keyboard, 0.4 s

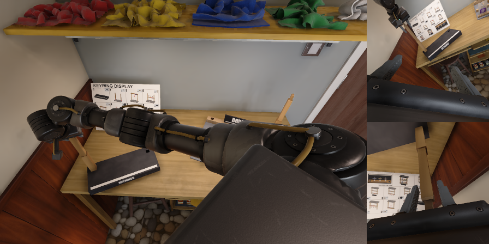R -443 559 464, -20 85 49, -93 1 -38, 41. L -303 557 27, -12 30 95, 71 69 -13, 110. Base. Head -45 46. Camera 825, 0 72 70, 100 0 0

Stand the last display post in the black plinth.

R> d31 r9 s37 k1 q1 l1
